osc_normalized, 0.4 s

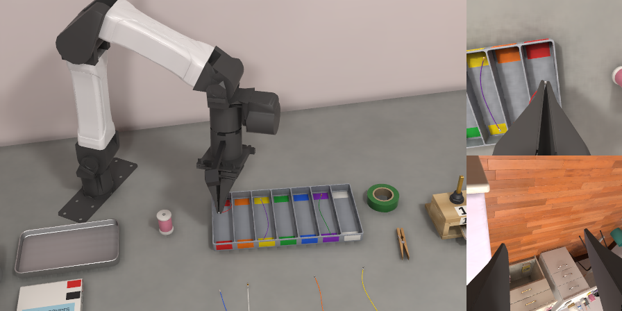R 316 -306 877, 55 0 -84, 49 81 32, 75. L 361 287 837, 4 -18 -98, -98 -18 -1, 2. Camera 821 -449 1668, -39 67 -63, 89 46 -6

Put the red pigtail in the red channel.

[0.000, 0.000, 0.000, 0.000, 0.000, 0.000, -1.00, 0.038, -0.108, -0.261, 0.115, 0.050, 0.001, 0.96]
